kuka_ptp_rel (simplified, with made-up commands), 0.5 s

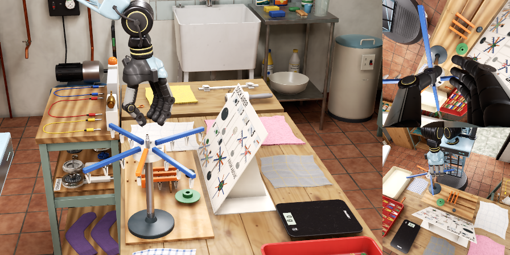R joints -61 14 -61 117 14 54 -32, 585 65 1122, 6 0 -100, 91 42 5, 19, tips 0 -22 176, 30 21 178, 0 20 178, -30 20 178. Torso joints 493. Camera 499 -1281 1714, 14 90 -42, 99 -15 0

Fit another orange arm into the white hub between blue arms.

PTP_REL {A1 9.24, A2 10.20, A3 17.59, A4 -1.53, A5 8.63, A6 -6.30, A7 -33.94}
GRIP(18.7)
